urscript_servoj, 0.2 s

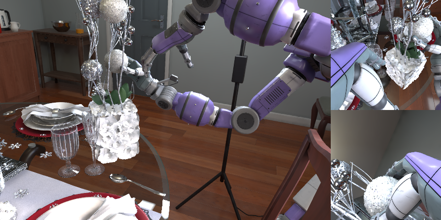R joints 66 6 40 72 -48 25 127, 665 -467 327, 85 25 46, 10 -94 33, 75, tips 15 2 124, 21 92 126, 4 92 125, -12 88 122. L joints 135 -14 -81 37 -82 68 -140, 584 -237 361, -28 -35 -90, -91 38 14, 96, tips 15 12 123, 21 -106 124, 4 -106 125, -13 -107 122. Torso joints 382. Camera 893 417 541, -39 -83 -40, -91 41 4
servoj([1.1546, 0.1006, 0.6895, 1.2637, -0.8444, 0.4333, 2.2100]) # right
rq_move(56) # right
set_thumb([0.015, 0.002, 0.124]) # right
set_index([0.021, 0.092, 0.126]) # right
set_middle([0.004, 0.092, 0.125]) # right
set_ring([-0.012, 0.088, 0.122]) # right
servoj([2.3627, -0.2450, -1.4120, 0.6538, -1.4364, 1.1842, -2.4355]) # left
rq_move(0) # left
set_thumb([0.015, 0.012, 0.123]) # left
set_index([0.021, -0.106, 0.124]) # left
set_middle([0.004, -0.106, 0.125]) # left
set_ring([-0.013, -0.107, 0.122]) # left
set_torso([0.382])

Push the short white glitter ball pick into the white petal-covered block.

servoj([1.1614, 0.0923, 0.7101, 1.2388, -0.8335, 0.4777, 2.1767]) # right
rq_move(97) # right
set_thumb([0.013, 0.022, 0.123]) # right
set_index([0.021, 0.087, 0.126]) # right
set_middle([0.004, 0.080, 0.124]) # right
set_ring([-0.011, 0.086, 0.122]) # right
servoj([2.3626, -0.2455, -1.4120, 0.6529, -1.4364, 1.1842, -2.4360]) # left
